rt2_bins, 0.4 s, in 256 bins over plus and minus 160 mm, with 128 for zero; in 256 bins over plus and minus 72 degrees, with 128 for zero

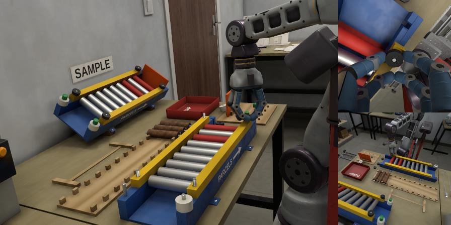R 483 -75 87, -5 8 -100, -82 -57 -1, 25, tips 18 -20 147, 18 20 147, -18 6 142, -18 -7 142. Camera 205 887 434, 48 -83 -30, -88 -47 -10

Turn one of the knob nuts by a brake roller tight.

0 128 128 128 128 128 128 185 128 122 128 128 134 127 128 138 130 128 119 130
